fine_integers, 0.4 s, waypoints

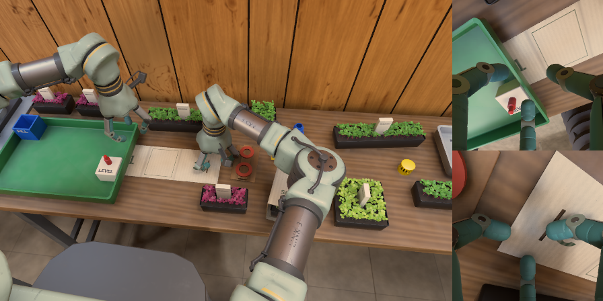R 553 -79 2, 0 10 -100, -2 100 10, 41, tips 0 -28 132, 25 15 132, -25 14 133. L 544 136 125, 0 -1 -100, 6 -100 1, 47, tips 0 32 146, 27 -16 147, -28 -15 146. Base. Camera 68 -235 759, 56 14 -82, 16 -99 -5
55295,-7913,170,353,-31374,-1513,4095,0,-2767,13234,2528,1452,13237,-2471,1440,13255,54377,13567,12456,31301,959,-7,4713,0,3162,14622,2732,-1576,14668,-2754,-1537,14648,0,0,0

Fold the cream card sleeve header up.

55267,-7377,636,371,-31363,-1555,4181,0,-2859,13233,2549,1475,13249,-2534,1473,13247,53926,12005,10809,29721,4225,-234,3360,0,2518,14619,1988,-1205,14665,-2120,-1213,14645,0,-3,-1
